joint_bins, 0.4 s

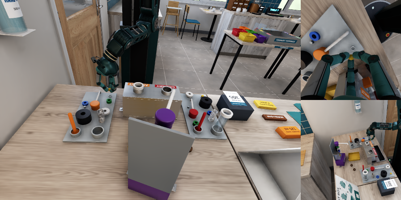R joints 30 -18 110 -29 -62 -132, 266 -163 64, 0 -1 -100, -32 95 -1, 11, tips 0 -13 152, 12 7 153, -12 7 153. Torso joints 802. Base. Camera 898 -80 505, -77 15 -62, 12 99 10

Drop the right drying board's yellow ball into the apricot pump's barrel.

94 154 161 140 77 94 0 128 128 128 128 128 128 128 128 128 128 128 128 128
